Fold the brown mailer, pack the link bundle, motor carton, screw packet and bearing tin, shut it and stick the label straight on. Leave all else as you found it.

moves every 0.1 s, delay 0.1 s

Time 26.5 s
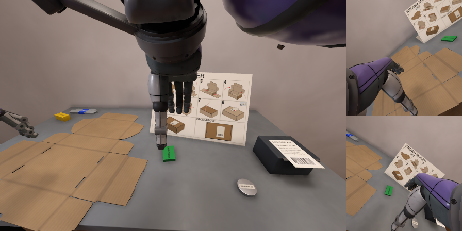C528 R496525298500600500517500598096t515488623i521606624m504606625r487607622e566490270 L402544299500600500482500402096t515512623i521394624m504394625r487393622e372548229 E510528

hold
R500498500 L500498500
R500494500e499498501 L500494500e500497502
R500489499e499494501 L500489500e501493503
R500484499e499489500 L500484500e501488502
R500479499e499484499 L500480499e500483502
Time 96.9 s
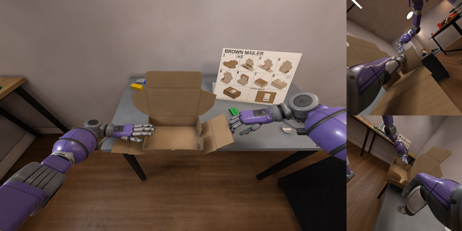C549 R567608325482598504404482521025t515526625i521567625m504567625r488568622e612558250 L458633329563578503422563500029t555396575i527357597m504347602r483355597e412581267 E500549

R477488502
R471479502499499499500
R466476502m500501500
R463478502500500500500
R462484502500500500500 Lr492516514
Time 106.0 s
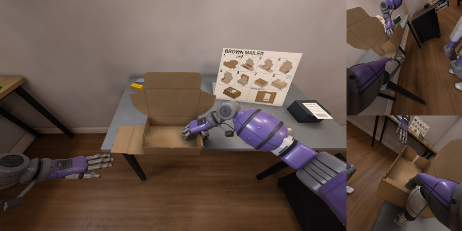C549 R525627328504600500401504512076t514501624i521592625m504591625r487593622e590573269 L412629286500600500412500452029t555396575i527356597m504347602r482356597e372523236 E500549

hold
hold
R502508499499501498500m500502501 L501511501500499500500
L501522502499498501500e500540477
L499527502499497502500
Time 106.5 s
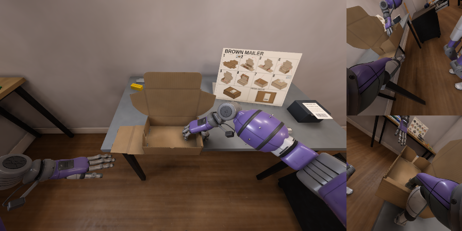C549 R525628328503600500401503512076t514501624i521592625m505591625r487593622e590573268 L412632286500600500413500451029t555396575i527356597m504347602r482355597e371525235 E500549

R501507499 L499526505500496502500
Rm499503501 L501522507500495501500
Rm499503501 L503516511500494500500
Rm499503502 L504509515501493499500
L504503515501492499500
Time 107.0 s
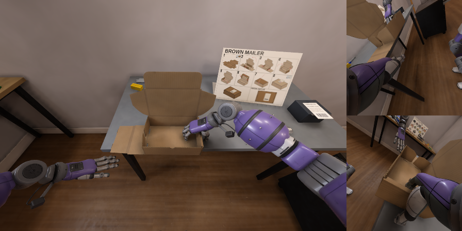C549 R525627328503600500401503513076t514501624i521592625m504591625r487593622e590573268 L413643289499600499417499444029t555396575i527356597m504347602r482355597e374546225 E500549

Rm499504502 L502498511501494499500
L500493507501498499500
L498481507502502498500
Rm499505502 L498468508502506497500
L502461513502509496500
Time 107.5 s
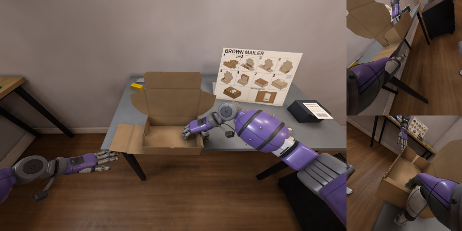C549 R525627328503600501401503513075t514501624i521592625m504591625r487593622e590573268 L413637294502600501420502440029t555396575i527356597m504347602r483357598e374546226 E500549

Rm498506502 L508458517503510496500
L517459516503510495500
L525461512502511495500
Rm499506501 L532468510502512496500
L537473510502511496500
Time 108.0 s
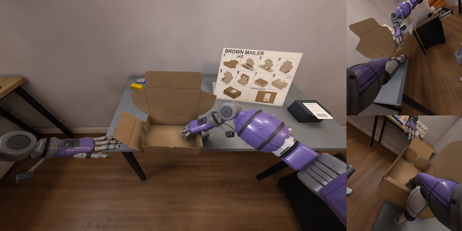C549 R525627328503600501401503513076t514501624i521592625m503592625r487593622e590573268 L420618300509599505411510455028t555396575i527356597m504349604r482356597e372537230 E500549

L542480508501509497500m501497497
Rm500506501 L541487505500506499500
L528493503m501497497
L510495502500501500500m501498497
L496484505500503499500
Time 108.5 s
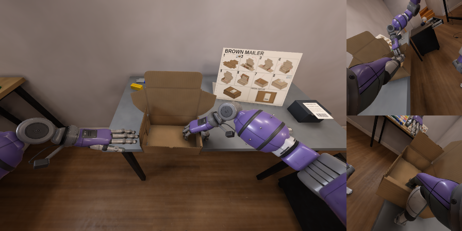C549 R525627328503600501401503513076t514501624i521592625m504593625r487593622e590573268 L439608303513599505406514468029t555396575i527356597m504346602r482356597e375548233 E500549

L489471510500504499500
L491468513500505500500
L496473515499505501500m500499500
L504481517499504501500
L511487520499503501500m500502502
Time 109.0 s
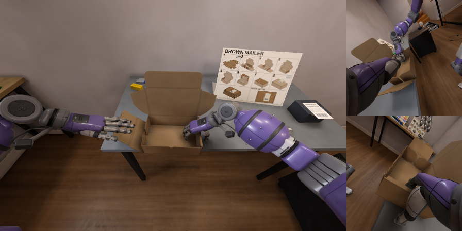C549 R525627328503600501401503513076t514501624i521592625m504593625r487593622e590573268 L436595309513599503404513475030t555396575i527356597m505344599r482356597e375547237 E500549

L520490524499504502500m500501501
L525491527500505502500m500501501
L518494519
Rm500505502 L506498507500501501500
hold
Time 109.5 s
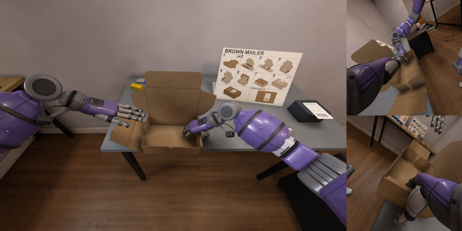C549 R525627328503600501401503513076t514501624i521592625m504593625r487593622e590573268 L445590319511599502402511481029t555396575i527356597m505346602r482356597e383558252 E500549

hold
Lt501500500
Lt511508504i499505506m500503503r500500501
Lt523532520i497513514m499510510r501505506
Rm499505501 Lt513562538i496529523m499529519r503515513
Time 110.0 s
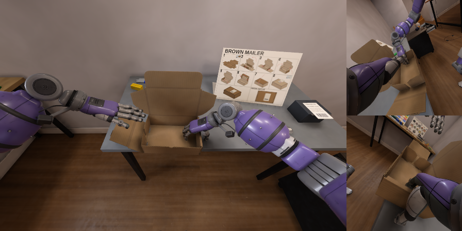C549 R525627328503600501401503513076t514501624i521592625m504592626r487593622e590573268 L445590319510599502402510482032t562401577i526359600m505348604r482355598e384558253 E500549

Lt479584544i496530520m499532517r504523517
Lt442584529i497519510m500532511r504530517
Li499511505m500519505r502521511
Lt472526499m500510502r501513505
Lt492510497
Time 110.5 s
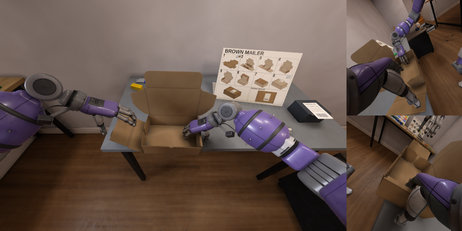C549 R525627328503600501401503513076t514501624i521592625m504592625r487593622e590573268 L445590319510599502402510482096t523506625i521392623m504391625r487390621e384558253 E500549

Lt494504499
L499501503t495495501i500503501m500504500r500503500
L494504510t496488501i500508501m500509500r500508500
L488507517500501499500t499485501i500512501m500512500r500512500
Rm500505501 L484508519t500488500i500512500m500512500r500512500
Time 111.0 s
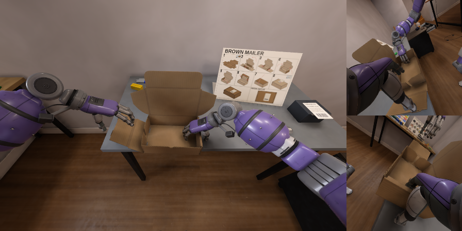C549 R525627328503600501401503513076t514501624i521592625m504592625r487593622e590573268 L443591322510599502402511482087t515502625i521401626m504400625r487399621e384559254 E500549

L483507518500501499500t500489500i500511500m500512500r500512500
L481507514500501499500t500488500i500511500m500512500r500512500
L480507511t500488500i500511500m500512500r500512500
L480505507t500489500i500511500m500512500r500512500
L480504504500500500500t500491500i500512500m500512500r500512500
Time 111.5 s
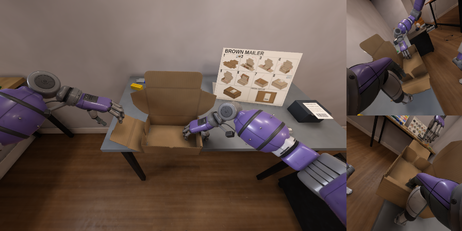C549 R525627328503600501401503513076t514501624i521592625m504593625r487593622e590573268 L434595329513599502402513483049t515484625i521420626m504419625r487419621e387560258 E500549

L479504502t500491500i500511500m500511500r500511500
L479505502500500499500t500492498i499506499m500503499r500506500
L480505502t500500499i500502500m500502500r500501500
L481505501t500498500i500503500m500501500r500501500
L483508501501500500500t501484496i500511498m500506499
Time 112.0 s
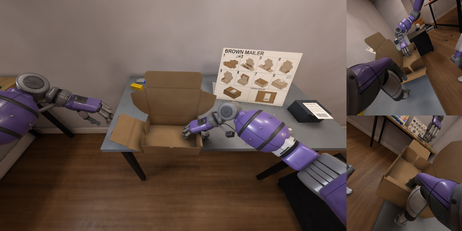C549 R525627328503600501401503513076t514501624i521592625m504592625r487593622e590573268 L423597330514599502402514484028t515474624i521431625m504430625r487431622e386559257 E500549

L486512501501500499500t500501501i500501500m500502500
L492515501500500498500t500504501r500501500
L498518501500500497500
L502521501500500497500
L504522500500500498500e504506500
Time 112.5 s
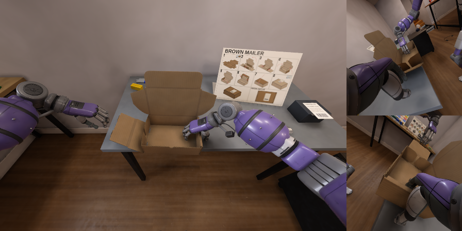C549 R525627328503600501401503513076t514501624i521592625m504593625r487593622e590573268 L418604330518598503403518484025t515473624i521433625m504433625r487432621e387561256 E500549

L509520500500501499500
L515516500501502500500
L517509501500502501500
L517500501500502502500
L521489500
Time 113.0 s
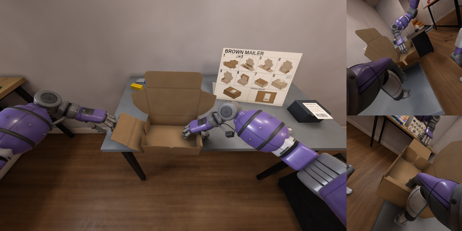C549 R525627328503600501401503513076t514501624i521592625m504592625r487593622e590573268 L424611331518598503403519486024t515473624i521433625m504434625r487432621e389564257 E500549

L524480499
L528477499
Rm499505502 L532474499
L535475499
L537478500
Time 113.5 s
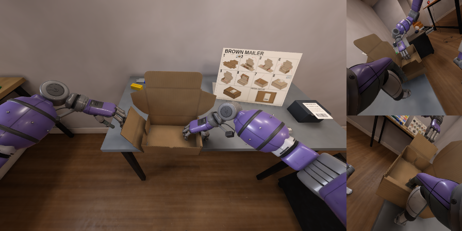C549 R525627328503600501401503513076t514501624i521592625m504592625r487593622e590573268 L439600330517598503402517487025t515473624i521433625m504433625r487432621e389564258 E500549

L537485500499501500500
L536489500500502501500m500499501
L532495500500503502500
Rm500505501 L528499500500504503500
L526502500499504504500m500499500
